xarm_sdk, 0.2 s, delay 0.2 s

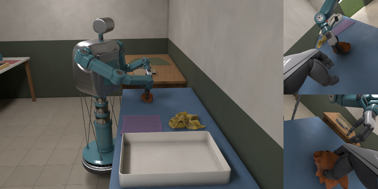R 391 161 34, 0 0 -100, -44 90 0, 26, tips 15 23 125, 21 63 126, 4 65 126. L 334 310 110, 5 -5 -100, -76 64 -7, 36, tips 15 -21 124, 21 -72 125, 4 -72 125. Base. Camera 1241 -1480 791, -45 81 -37, 88 48 -2
right.set_servo_cartesian([391.1, 161.1, 33.6, -179.8, 0.0, -154.2])
right.set_gripper_position(231)
right.move_thumb(14.5, 22.9, 124.8)
right.move_index(21.1, 63.0, 125.8)
right.move_middle(3.9, 64.9, 125.8)
left.set_servo_cartesian([334.5, 309.6, 110.4, -175.9, -0.1, -130.2])
left.set_gripper_position(316)
left.move_thumb(14.9, -21.2, 124.4)
left.move_index(21.3, -71.7, 125.4)
left.move_middle(4.4, -72.1, 125.4)
base.move(0.0, 0.0, 0.0)

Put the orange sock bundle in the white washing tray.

right.set_servo_cartesian([389.9, 123.5, 102.5, -180.6, 0.7, -156.4])
right.set_gripper_position(98)
right.move_thumb(14.7, 26.0, 124.4)
right.move_index(20.9, 60.3, 124.9)
right.move_middle(3.9, 63.2, 125.3)
left.set_servo_cartesian([334.4, 309.4, 110.6, -175.9, -0.1, -130.2])
left.move_thumb(14.9, -21.3, 124.4)
left.move_middle(4.1, -72.1, 125.6)
